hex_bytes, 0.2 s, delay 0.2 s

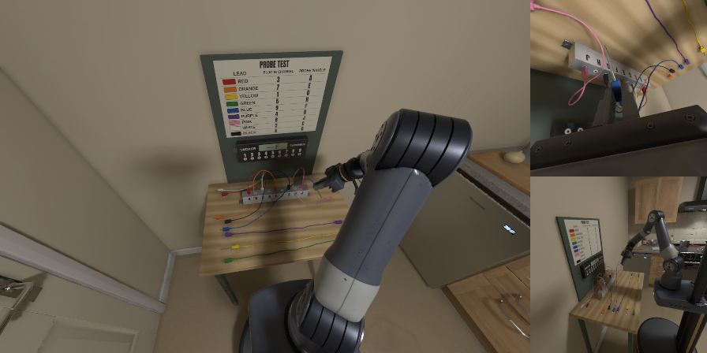R 219 554 497, -56 79 24, -43 -2 -90, 12. Base. Head -8 45. Camera 1609, 0 71 71, 100 0 0

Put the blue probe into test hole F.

6AB82E94F9DF603942FFF800800800800800
